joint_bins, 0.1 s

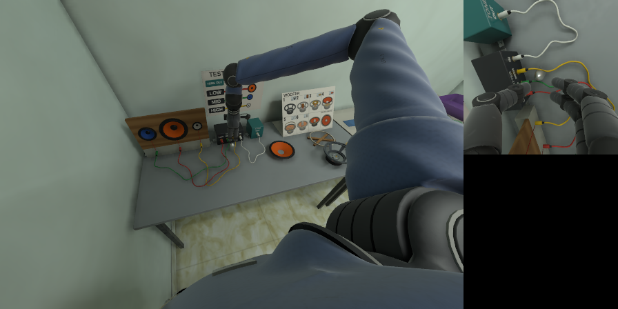R joints 108 48 -120 109 -69 -6 -3, 766 -343 167, 17 -8 -98, -86 47 -19, 37, tips 0 -30 176, 15 29 178, -15 29 178. Torso joints 756. Base. Head -25 48. Camera 129 -40 771, 61 -28 -74, -42 -91 0

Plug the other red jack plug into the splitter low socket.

132 130 129 133 126 131 130 62 128 128 128 128 128 128 128 128 128 128 128 128 128 128 128
